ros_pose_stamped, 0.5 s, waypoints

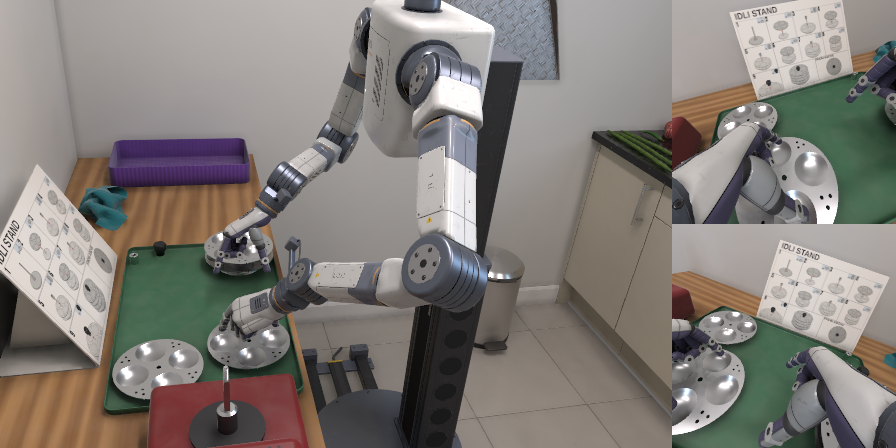R 406 13 100, 3 36 -93, 100 -1 3, 68, tips 15 -10 124, 15 103 124, 7 44 74, -10 41 66, -21 39 60. L 400 164 56, 2 -45 -89, -100 -4 0, 66, tips 15 8 124, 15 -102 125, 6 -44 74, -10 -40 66, -21 -39 59. Base. Camera 466 1201 862, -20 -86 -48, -98 19 6
right_pose: {position: {x: 0.4065, y: 0.0126, z: 0.1005}, orientation: {x: -0.697, y: -0.694, z: -0.139, w: 0.119}}
right_gripper: {position: 0.0678}
right_thumb: {thumb_x: 0.0149, thumb_y: -0.0096, thumb_z: 0.1237}
right_index: {index_x: 0.0152, index_y: 0.1026, index_z: 0.1245}
right_middle: {middle_x: 0.0067, middle_y: 0.0438, middle_z: 0.0739}
right_ring: {ring_x: -0.0098, ring_y: 0.0406, ring_z: 0.0657}
right_little: {little_x: -0.0214, little_y: 0.0386, little_z: 0.0599}
left_pose: {position: {x: 0.4002, y: 0.1643, z: 0.0557}, orientation: {x: 0.700, y: -0.675, z: 0.169, w: 0.161}}
left_gripper: {position: 0.0659}
left_thumb: {thumb_x: 0.0151, thumb_y: 0.0082, thumb_z: 0.1237}
left_index: {index_x: 0.0149, index_y: -0.1016, index_z: 0.1246}
left_middle: {middle_x: 0.0063, middle_y: -0.0437, middle_z: 0.0741}
left_ring: {ring_x: -0.0096, ring_y: -0.0400, ring_z: 0.0657}
left_little: {little_x: -0.0212, little_y: -0.0393, little_z: 0.0594}
base: {forward: 0.0000, left: 0.0000, turn_left: 0.000}

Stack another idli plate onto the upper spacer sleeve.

right_pose: {position: {x: 0.4147, y: 0.0818, z: 0.0594}, orientation: {x: -0.634, y: -0.758, z: -0.103, w: 0.117}}
right_gripper: {position: 0.0679}
right_thumb: {thumb_x: 0.0151, thumb_y: -0.0094, thumb_z: 0.1239}
right_index: {index_x: 0.0153, index_y: 0.1028, index_z: 0.1244}
right_middle: {middle_x: 0.0067, middle_y: 0.0438, middle_z: 0.0740}
right_little: {little_x: -0.0209, little_y: 0.0391, little_z: 0.0596}
left_pose: {position: {x: 0.3868, y: 0.2470, z: 0.0620}, orientation: {x: 0.754, y: -0.637, z: 0.122, w: 0.104}}
left_gripper: {position: 0.0675}
left_thumb: {thumb_x: 0.0152, thumb_y: 0.0095, thumb_z: 0.1235}
left_index: {index_x: 0.0150, index_y: -0.1025, index_z: 0.1244}
left_middle: {middle_x: 0.0063, middle_y: -0.0437, middle_z: 0.0738}
left_ring: {ring_x: -0.0097, ring_y: -0.0400, ring_z: 0.0658}
left_little: {little_x: -0.0209, little_y: -0.0393, little_z: 0.0595}
base: {forward: 0.0000, left: 0.0001, turn_left: 0.000}
